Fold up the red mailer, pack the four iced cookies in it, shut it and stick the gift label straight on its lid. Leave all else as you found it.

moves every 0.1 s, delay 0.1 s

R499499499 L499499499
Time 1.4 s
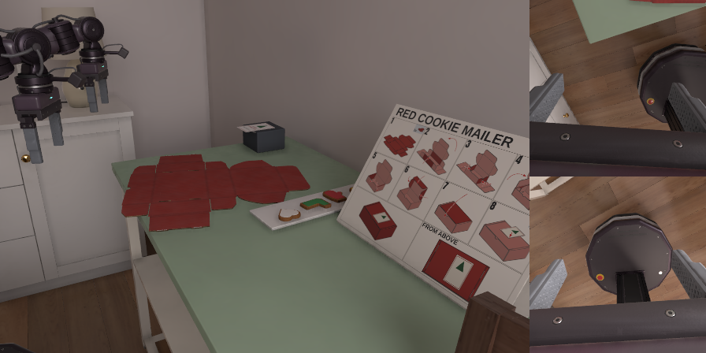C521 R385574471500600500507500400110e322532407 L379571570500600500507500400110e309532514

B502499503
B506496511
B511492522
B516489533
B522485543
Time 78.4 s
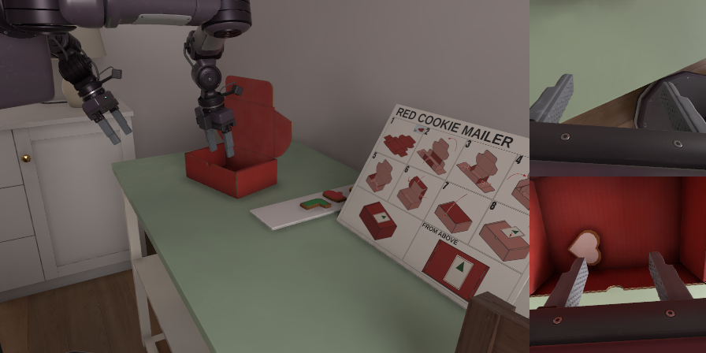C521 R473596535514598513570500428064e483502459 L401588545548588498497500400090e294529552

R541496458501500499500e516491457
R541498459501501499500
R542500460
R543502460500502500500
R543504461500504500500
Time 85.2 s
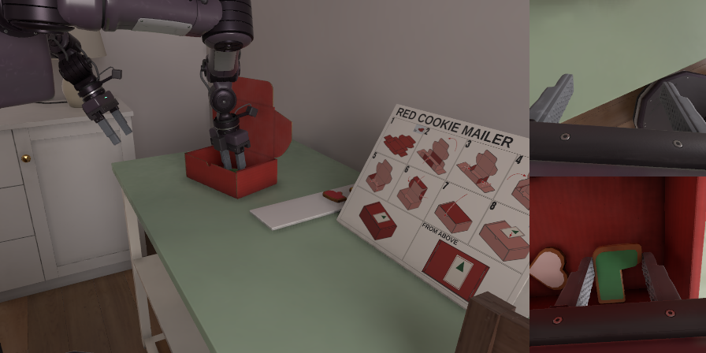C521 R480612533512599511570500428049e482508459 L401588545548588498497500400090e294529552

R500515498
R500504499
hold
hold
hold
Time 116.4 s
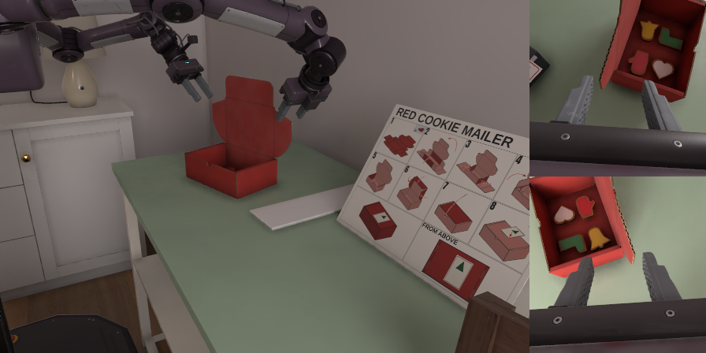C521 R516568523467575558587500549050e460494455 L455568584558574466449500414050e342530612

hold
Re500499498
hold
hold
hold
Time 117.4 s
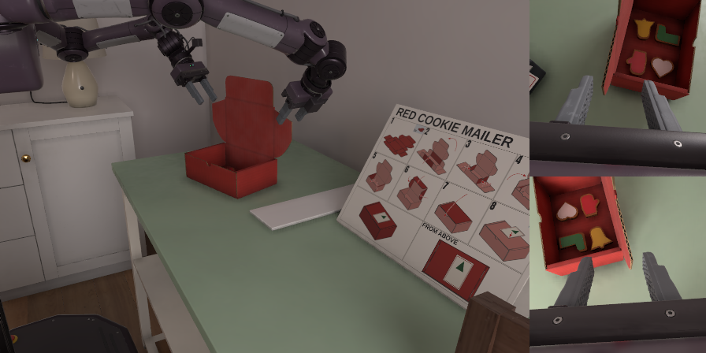C521 R516571526461574554582501558050e460496460 L458571584553574460440500420054e347530611

R487516512501497499500 L512516489501502500500
R488514510501498500460 L510514489501502499460
R492509505500499500460 L505509493500501499460
R496502502500500500460 L501503499500500500460
L499500501
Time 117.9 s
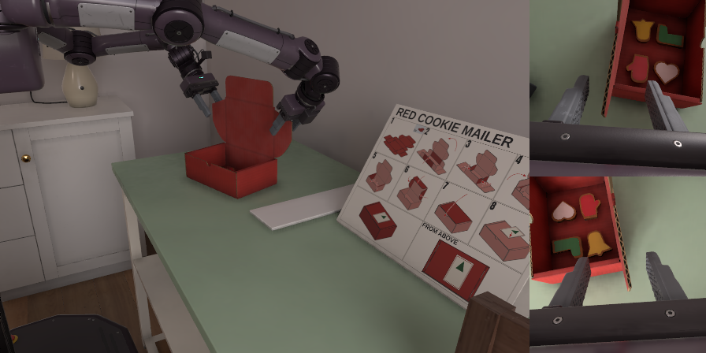C521 R512579532459574553579500561052e458504467 L464579580552574457436500423058e354532608

R497498498500500500460
R497498498500500499470 L499499499500500500460
L499499499500500500469
hold
hold
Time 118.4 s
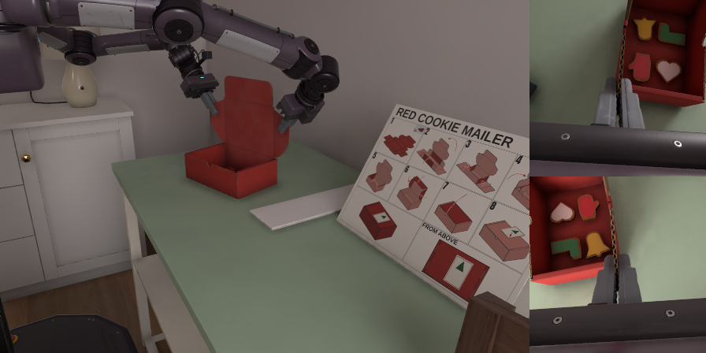C521 R512579533459574553579500562002e458504466 L464579580552574458436500423003e354532608

R497499499500501500500
R497499498500502500500 L498499499500499500500
R494499493500507500500 L497499495500495500500
R491499488500513500500 L496499491500490500500
R488499485500515500500e505487459 L495499488500488500500
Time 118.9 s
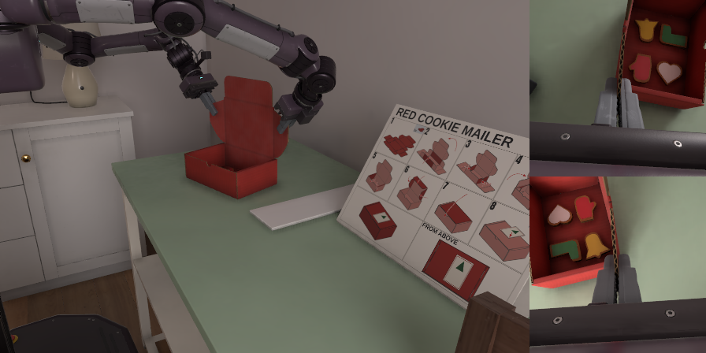C521 R511579531463575556583500555002e459500462 L464579580554574461441500420002e353532608

R487500484500517501500e502499456 L494499487500487500500
R485500482500522501500e498505442 L494499484500483500500
R483500479501527501500e490507433 L494499481499480500500
R481499478501529501500 L494499478499479500500
R481499479501529501500 L494500478499478500500
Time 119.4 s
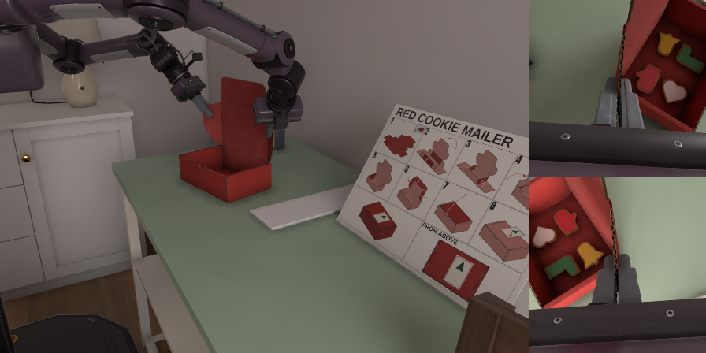C521 R503579521490575565599500516002e458497429 L460579571564574479469500405002e345538607

R481499482501529500500 L494500479500478500500
R481499484501529500500 L495500480500478500500
R481499485501528500500 L495501480499478500500
R482500485501528500500 L495501479499479500500
R483500486501528500500 L496500479499479500500
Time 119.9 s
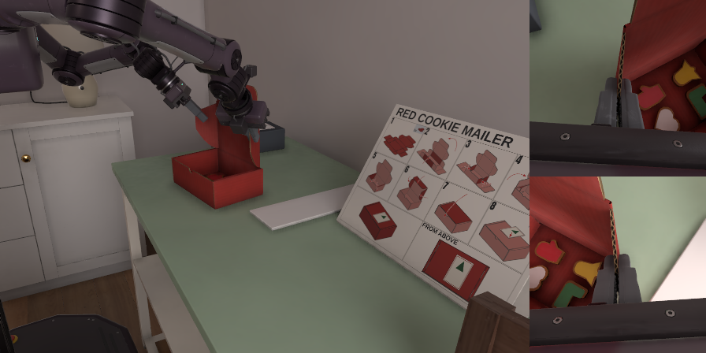C521 R493579511527575561592500460002e446500405 L458579559567574508512500401002e348546600

R483499486500529500500 L497500479499479500500
R483499487500528500500e503499502 L497500479499479500500
R483500488500528500500 L497500480499479500500
R484501489500529500500 L498500480499479500500
R485501489500526500500 L498500481500481500500e521506468
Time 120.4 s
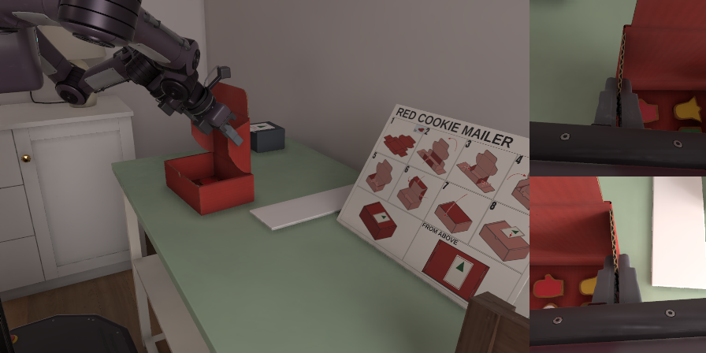C521 R483579504555575537556500417002e445501403 L456579547558574534551500414002e358557581

R487500487500519499500 L497500482500488500500e515504475
R489500487499513500500 L496499485499495500500e507502485
R493499493499506500500 L496499491e502501493
R497500498 Le501500497
hold
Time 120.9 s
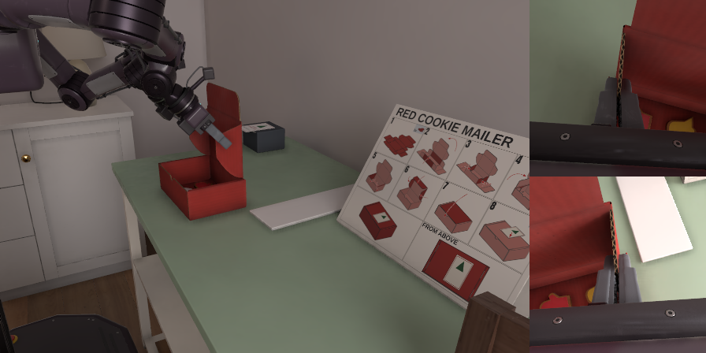C521 R478579498563574521532500405002e451502412 L455579540552574543564500423002e364559570

hold
R501501498499490500500e488493480 L498499503500509501500
R502501496500480500500 L497499505500520501500
R502501493500476500500 L495499506499525500500
R502501493499473500500 L495500506499526500500
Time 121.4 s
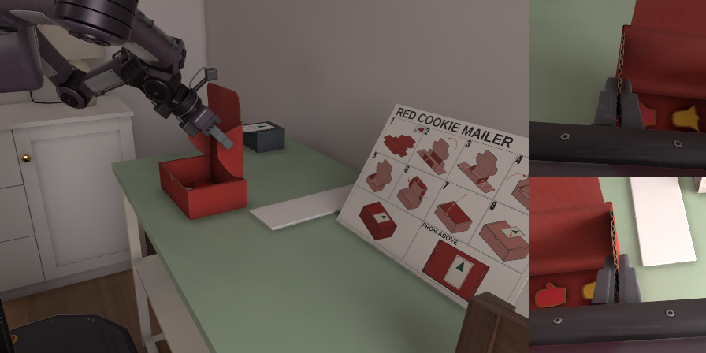C521 R479579497558574534550500413002e444500402 L454579542559574532547500412002e361559575

R504500495499472500500 L497500508500527500500
R504500496500473500500 L498500508500526500500e485476540
R504500496500474500500 L498500507500525500500e483479532
R504500496500474500500 L498500506500525500500e484481525
R503500497500480500528 L498499505500519500528
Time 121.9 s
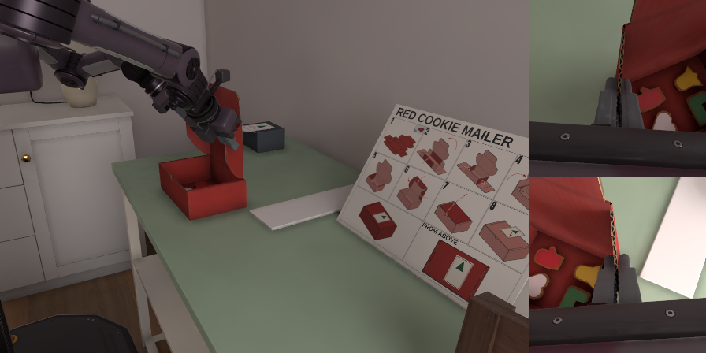C521 R482579494537574556584500446002e431500389 L453579545567574502502500400002e351547597

L498499502499508500500
R499500500500499500500
hold
L499499501500500500500
hold
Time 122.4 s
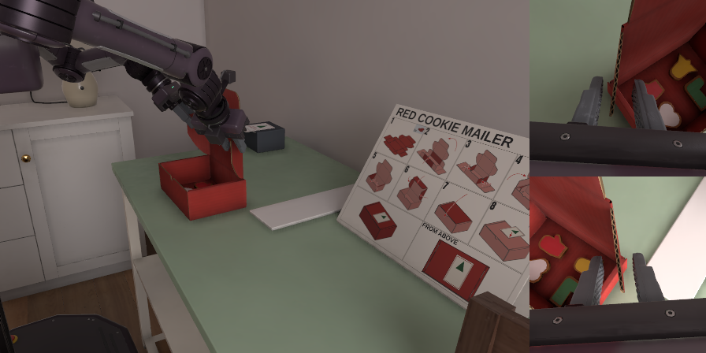C521 R483579493526574562592500462030e431500389 L453579546566574490485500401030e348544602

R499493494502495499510 L493494505499505497510
R501483481507485498500 L483484512498514492500
R503480476511479498500 L480481516497521490500
R505487481511476498500 L486487516496524490500
R511499490508475499500 L496498516496525492500
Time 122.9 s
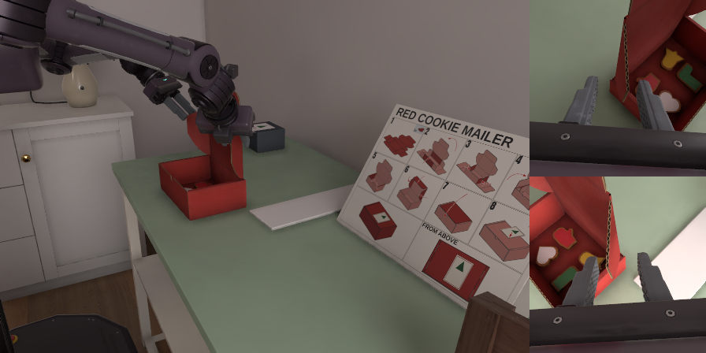C521 R484573486511566574599501485040e424499385 L447573552569566471462499408040e336539608

R516509498506475501500 L505508516496526494500
R517514501506474502500 L509514515496526496500
R516514500506474502500e545500547 L507514515496526496500
R512511501505477501500 L506511511496524496500
R507507506504481500500 L506509504497520496500
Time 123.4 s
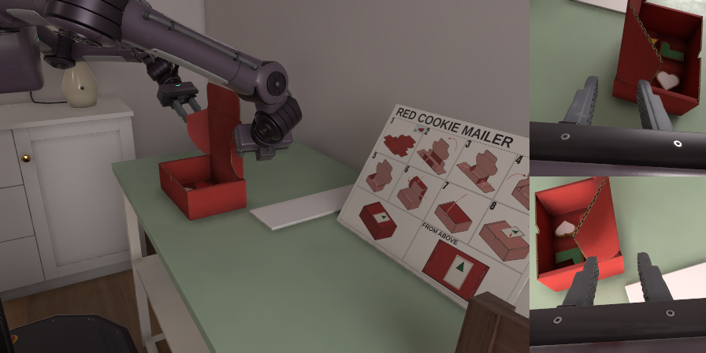C521 R493579484472556578594501533040e443500400 L451579560552556436423499437040e337535611

R497506513503486500497 L508505493498514497497
R489502521501493500500 L511502481499507499500
R484500523 L511500475
R483498519 L508499476
R483498515 L505499479
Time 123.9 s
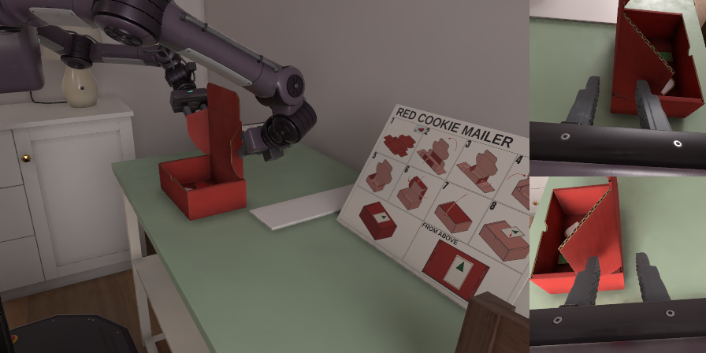C521 R490581493458553574587500549037e452501414 L457581553541553426412500452037e352535607

R483499515 L504499481
R485499516500500500496 L505499480500500500496
R486499518 L507499480
R487499519501500500494 L509499481500500500494
R489499520 L511499482
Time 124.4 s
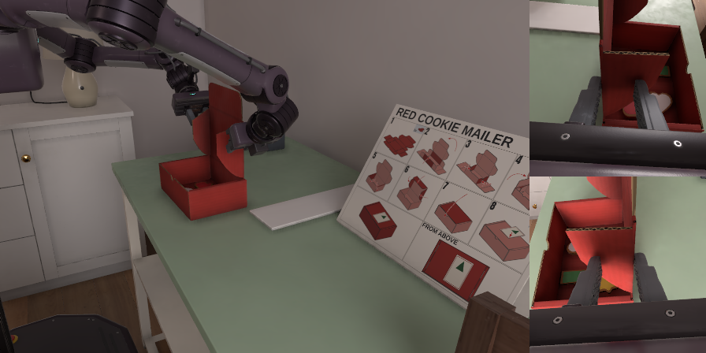C521 R483581502459553574587500549028e451502412 L460581542541553426413500452028e357537603

R492499517500500500490 L510499486500500499472
R498499511500500500473 L507500496
R501499505 L504500501
hold
hold
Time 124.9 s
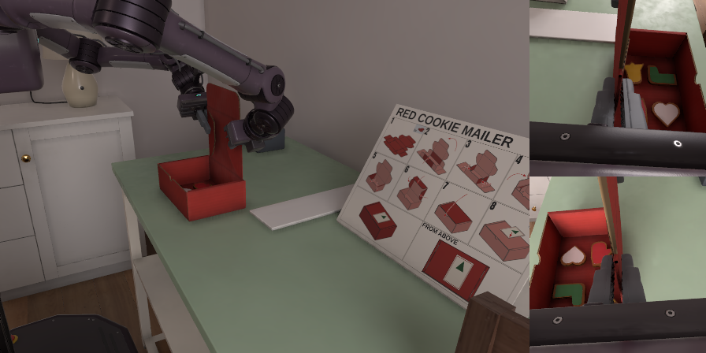C521 R481581508458553574587500550007e452503414 L464581538540553426412500452006e362537600

hold
L499500500500498500500
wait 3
Re501497502
hold
Re502491504
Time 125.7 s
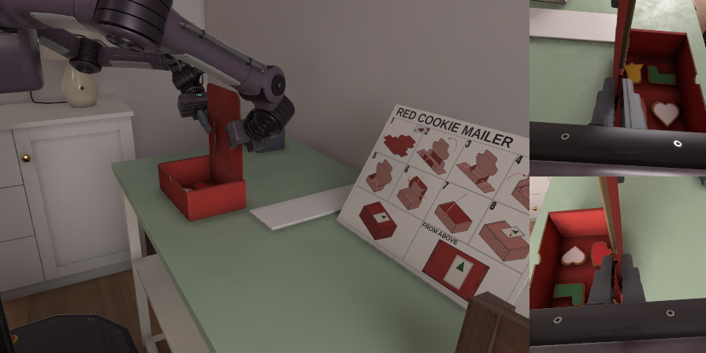C521 R481581508458553574587500550007e452503415 L464581538540553426412500452006e362537600

hold
Re502491505
R499499501
Re503493505
hold
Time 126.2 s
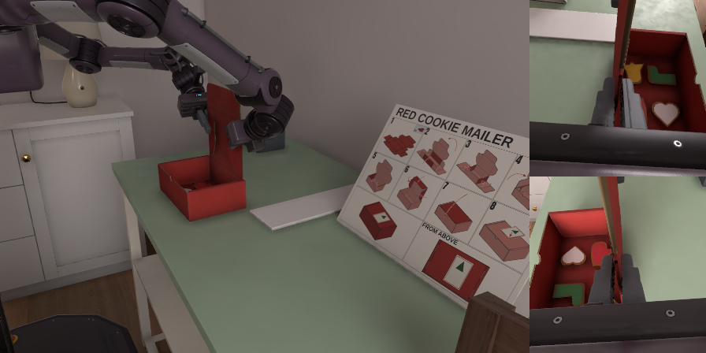C521 R481581508457553574587500550007e453498416 L464581538540553426412500452006e362537600

hold
hold
L500500500500498500521
hold
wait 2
L499499500
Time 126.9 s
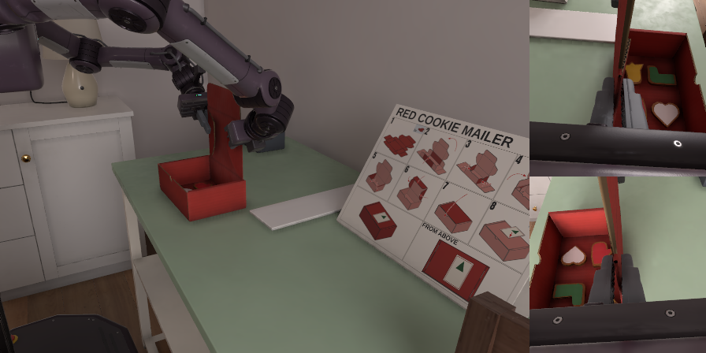C521 R481581508458553574587500550007e453496417 L465581538541553426412500452014e362537600

hold
L496499503500500500506
L490499508
L484498518499500499507
L480494532
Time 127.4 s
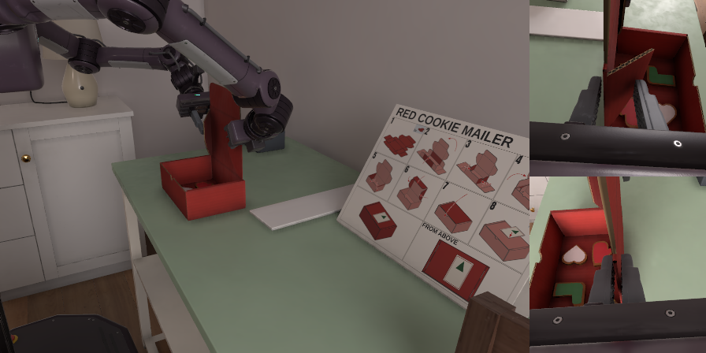C521 R482581508459553574587500549007e453496416 L463581539541553426413500452033e360537601

L482483534496500498510
L491464520492500495500e486490512
L498449506489500494500
L502440500487500493500
L504450495489500494500
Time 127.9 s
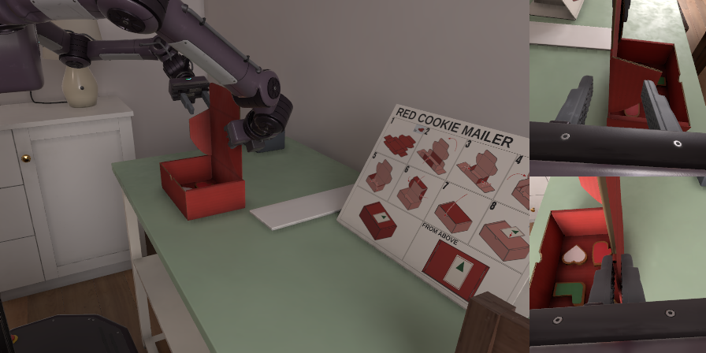C521 R481581508458553574587500549007e453497416 L457567552545542421413500451050e350534608

L509478485494501496500
L513501477
L514509474
L511508478500499500460
L504504489500499500460
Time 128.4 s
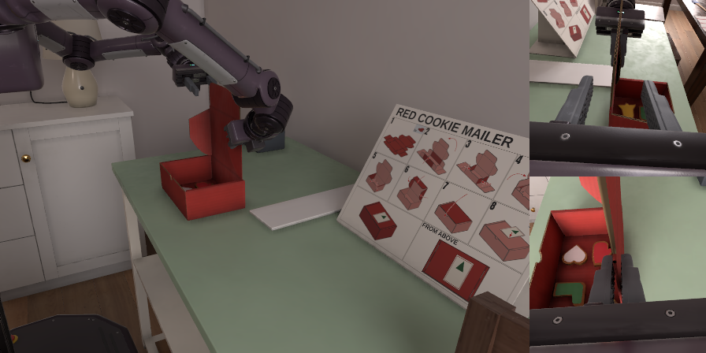C521 R481581508458553574587500549007e453496417 L463556543546531417412500452050e355536605

L499501498500500500460
L498499501500500500460
L498499500500500500467
hold
hold
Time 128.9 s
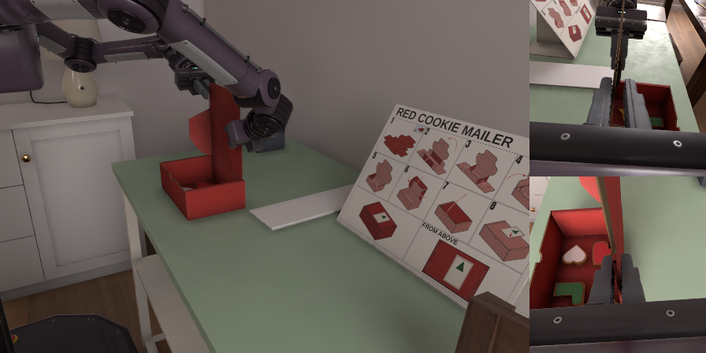C521 R481581508458553574587500549007e453496417 L465557540546531417413500451010e356537604

hold
L498499499502500496500
L495500498507500487500
L493501497512500479500
L491502496515500475500
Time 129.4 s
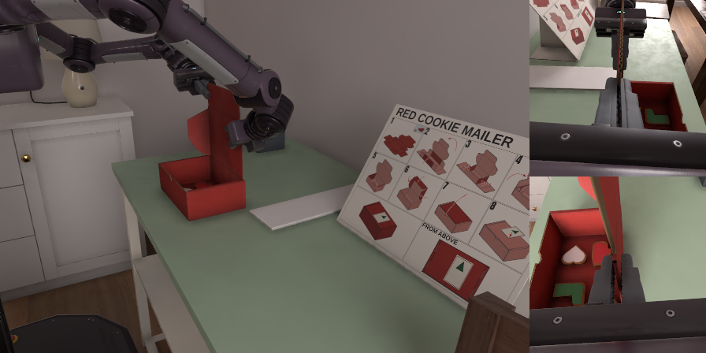C521 R481581508458553574587500550007e453496417 L464557539549531418413511452002e354537604

L491503496516500473500
L492504496516500472500
L493505497516500472500
L494505497516500472500
L495506497516499472500
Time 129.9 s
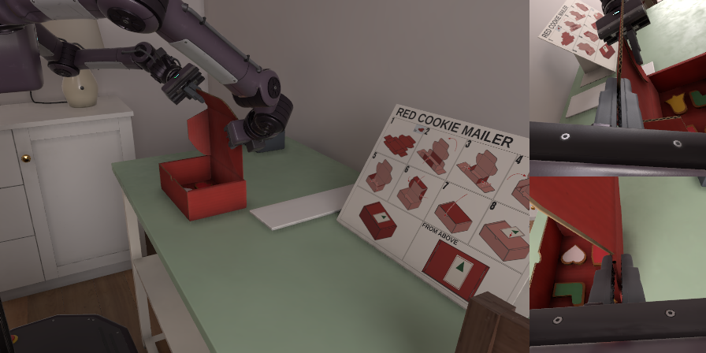C521 R481581508458553574587499550007e453496417 L460559537563523426433564462002e341541606

L495507498516499472500
L496507498516500473500
L497507499516499474500
L498507499515499474500
L499507500515499475500e502504497
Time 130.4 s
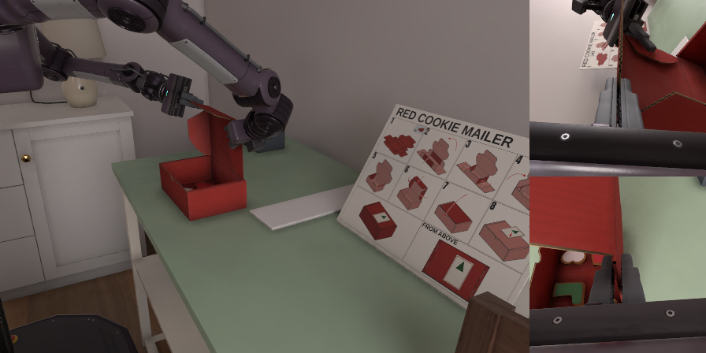C521 R481581508458553574587499550007e453496417 L458563536572508431476596486002e334544605

L500506500514499477500e504503498
L500505500513499479500
L500504500510499483500
L500502500505499491500
hold
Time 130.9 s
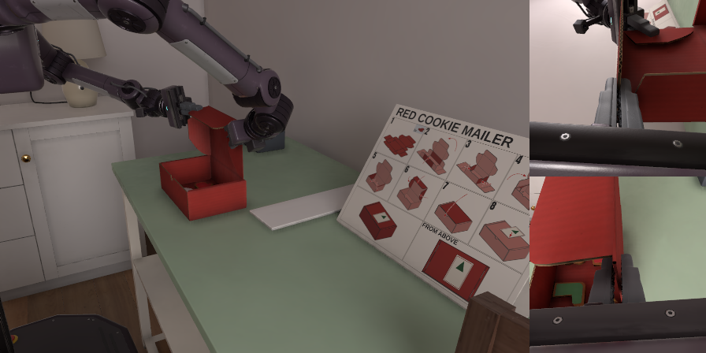C521 R481581508458553574587500550007e453496417 L458567536572494431517598509002e335546603

hold
L500495500493499512500
L500491500486499524500
L500490500484499528500
L500491501483499529500
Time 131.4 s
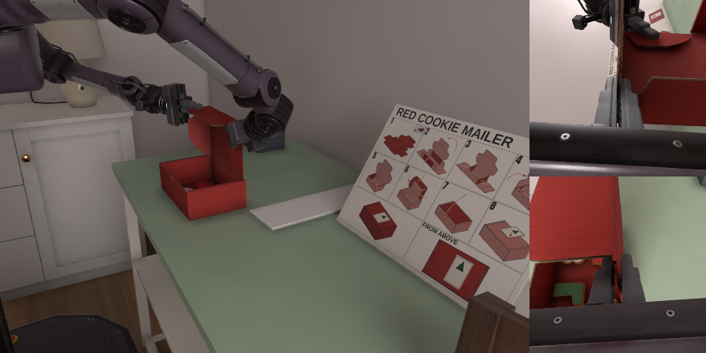C521 R482581508458553574587500549007e453497417 L458565536573500431500600500002e335545604

L501491501483499529500
R499499501499500500520 L502492502485499527518
L501495501491499516500
L499498500497499505500
R498499500500501499500 L498499499
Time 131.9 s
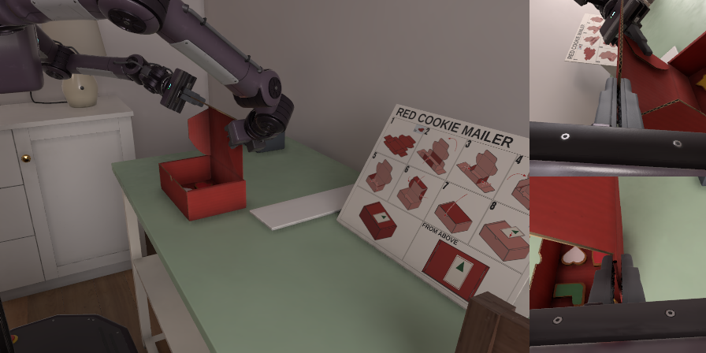C521 R482581508458553574587501550007e453497417 L459561537569516430454585475002e337542606

hold
hold
R500499499500500500506 L497498503499500500500
R501499491 L487492514497500504500
R503500482500500500507e497504494 L478483525495500509540
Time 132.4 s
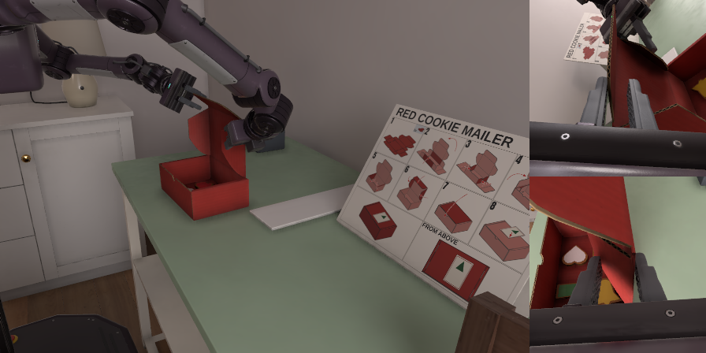C521 R482581508458553574587500549033e453497416 L458561537569516430453584474020e336542606

R513500471499501501500e497508494 L484472520492500516540
R521501465497503504460 L497465509489500521536
R521506475492507510500 L511469497491497523500
R515511489487510516500 L519478487495494523500
R511512498485512520500 L525489478500491523500
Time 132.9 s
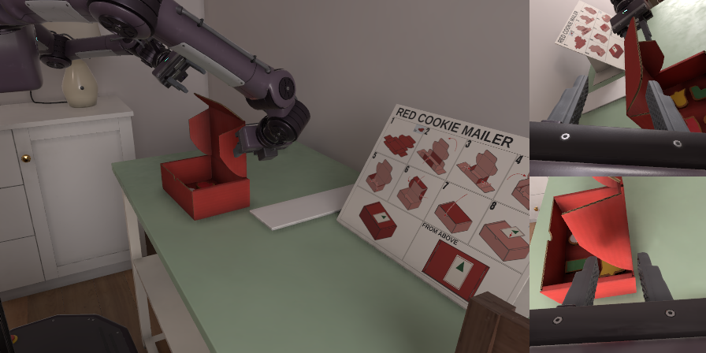C521 R489583494459554573589510544040e452499415 L455547544564527428431561461060e336534611

R508512500485513520500 L529498471505489524500
R507513500485513520500 L530501467507488524500
R507513500484514521500 L530502467507487524500e571472474
R504514503484514520500 L530502467507487524500
R501515507484513520500 L528501470506488522500
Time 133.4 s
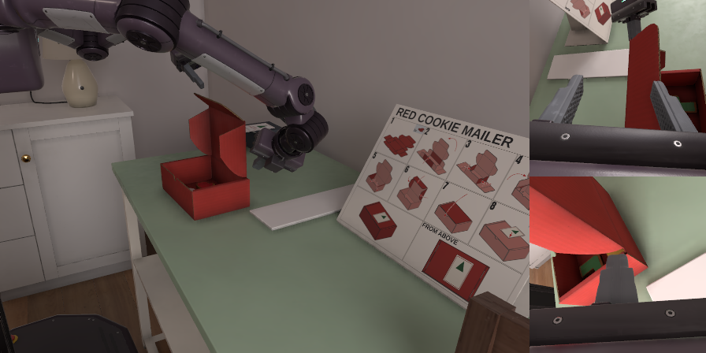C521 R495590493454557568584554512000e457505426 L471545528558560445420529448070e370526602

R498516511483513520500 L515500482504493513500
R495517514483513519500 L502499495502498504500
R492517516483514519500
R491517517484514519500
R491517518485512517500
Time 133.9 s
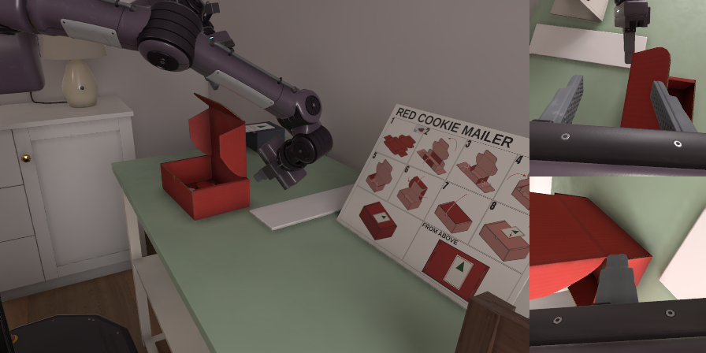C521 R495600499448558563555579472000e459514443 L479546520549575455421516441070e387515590

R489515520486510515500
R481509530491507510500
R474503537497503504500
R480499525499501501500
hold
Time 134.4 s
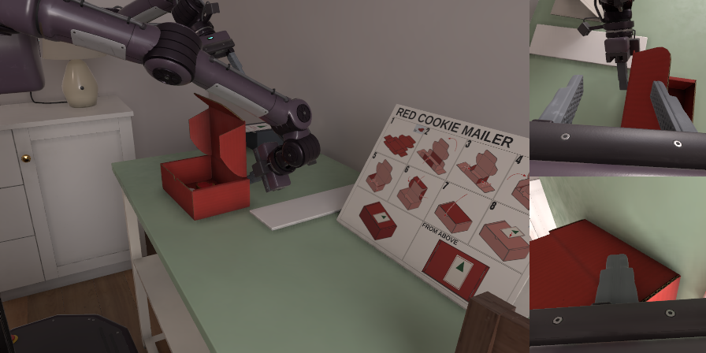C521 R488607514444557560529581449000e456522456 L479546520549575455421516441070e387516590

hold
hold
hold
hold
R496498501 L497499501
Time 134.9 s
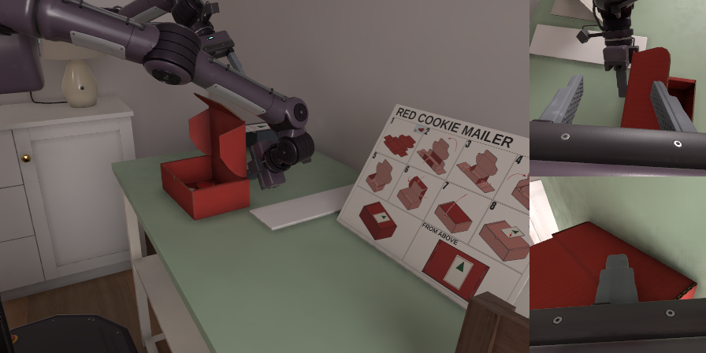C521 R487607515444557560528581449000e456521456 L479546519549575455421516441070e387516590

R495498500 L497499501
hold
hold
R492498504500499500500 L499510500505498503500
R487498508 L499520499509497506500
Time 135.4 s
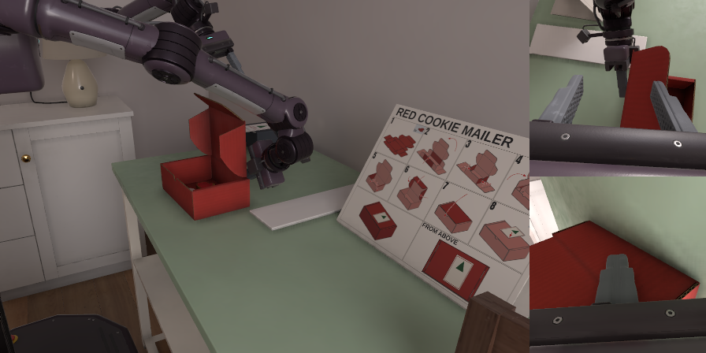C521 R486607516444558560529581449000e457521455 L479546520549575455421516441070e386516590

R485499508500498499500 L497520498506498504500
R486499507 L493517497503499501500
R489498505500499500500 L481517491502500501500
L469518483503500502500
L463524478505500503500
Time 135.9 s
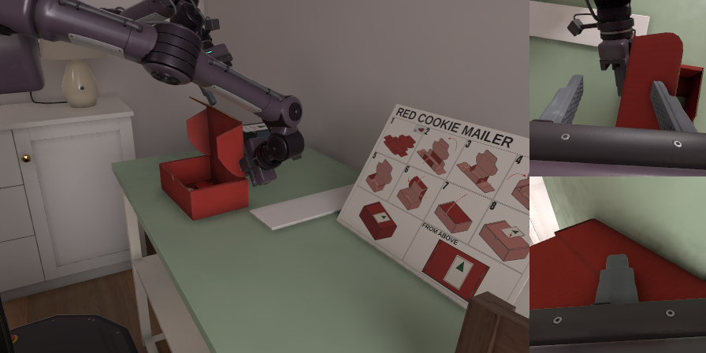C521 R480607520443558558530581450000e457521453 L476556517545582464422517440070e388517587

L464530477506500503500e500505497
Re500499504 L470535481505501505500e502500497
L478536487504502506500e503504493
L486534492502502507500
L493530496502502506500
